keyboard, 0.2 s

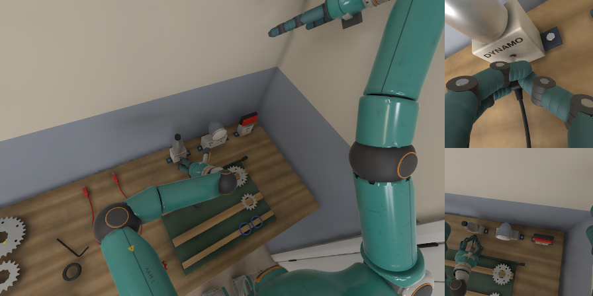R 209 243 496, -49 75 46, 74 8 66, 126, tips 0 -75 146, 12 74 147, -12 74 147. L -28 731 362, -55 63 55, 82 52 23, 0, tips 0 8 144, 12 3 143, -12 -13 147. Camera 771, 13 85 51, 99 -16 0

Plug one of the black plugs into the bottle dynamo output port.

L> a2 w5
